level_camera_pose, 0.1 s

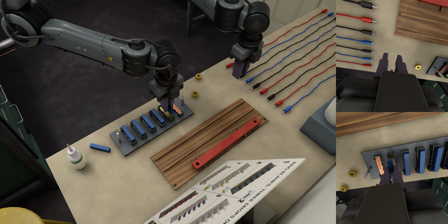R -4 646 517, 1 100 0, -80 1 -60, 11. L 248 605 630, 0 100 0, -80 0 -60, 22. Base. Camera 710, 0 80 60, 100 0 0
R499662379501600500420501440011 L562651408500600500420500440022 B500500500

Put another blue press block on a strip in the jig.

R499662379501600500420501440000
